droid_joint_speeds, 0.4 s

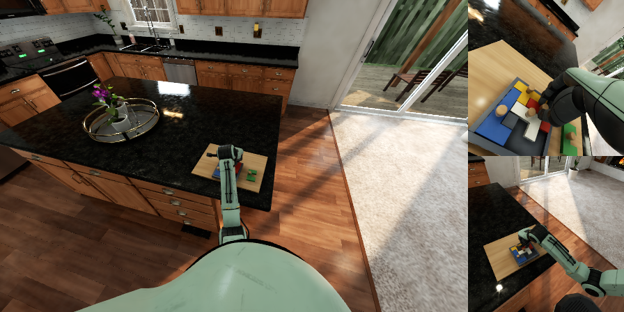R joints -21 22 98 -16 -85 20, 673 189 60, 2 -2 -100, 100 -6 2, 9, tips 19 41 149, 31 69 150, 8 69 149, -13 51 69. Torso joints 714. Base. Camera 105 22 779, 65 19 -74, 28 -96 0

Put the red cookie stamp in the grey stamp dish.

[0.00, 0.00, -0.02, 0.00, 0.02, 0.00, 1.00, 0.001, 0.010, -0.002, 0.000, 0.000, 0.000, 0.000, 0.000, 0.000, 0.000, 0.000, 0.000, 0.000, 0.000, 0.000, 0.000]
